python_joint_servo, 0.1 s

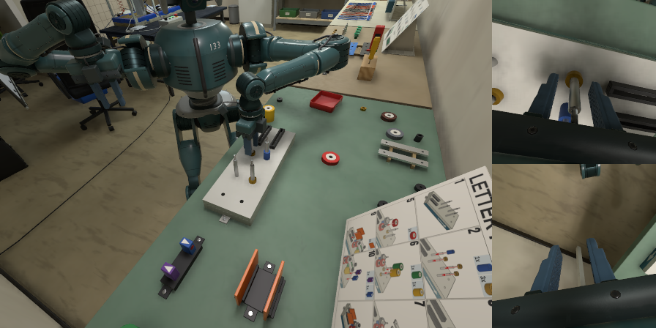R joints 131 69 -93 127 -55 108 -116, 289 -264 242, 0 1 -100, 1 100 1, 33. L joints 99 37 -97 114 -84 85 -53, 397 111 71, 0 -1 -100, -77 64 -1, 40. Torso joints 285. Base. Camera 942 -17 542, -70 14 -70, 23 97 -5
right.servo_j([2.287, 1.203, -1.622, 2.218, -0.964, 1.883, -2.025])
right.gripper.move(0.033)
left.servo_j([1.734, 0.645, -1.697, 1.989, -1.459, 1.482, -0.932])
left.gripper.move(0.040)
torso.move(0.285)
base.move(0.000, 0.000, 0.000)

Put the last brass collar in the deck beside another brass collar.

left.servo_j([1.808, 0.643, -1.631, 1.963, -1.357, 1.570, -0.948])
